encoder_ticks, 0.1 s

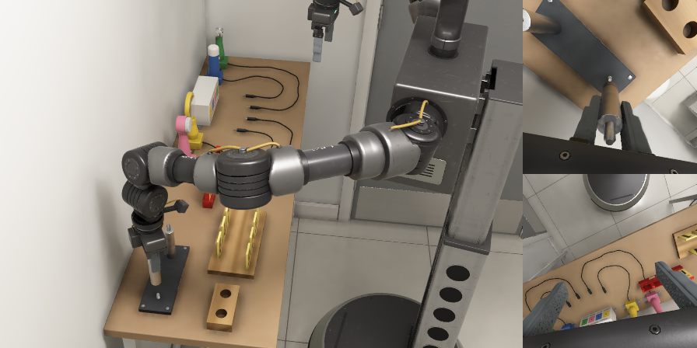R joints 146 23 -107 128 -61 44 -161, 361 -138 415, 0 0 -100, 0 100 0, 110. L joints 100 48 -118 69 -73 14 154, 575 500 142, 0 0 -100, -68 73 0, 24. Torso joints 812. Base. Camera 36 1358 1239, 24 -73 -64, -95 -33 2
3705,2308,833,3501,1355,2545,213,110,3190,2590,704,2831,1216,2202,3803,24,812,0,0,2048

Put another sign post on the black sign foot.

3705,2308,833,3500,1355,2545,212,110,3179,2589,705,2826,1225,2199,3802,0,812,0,0,2048
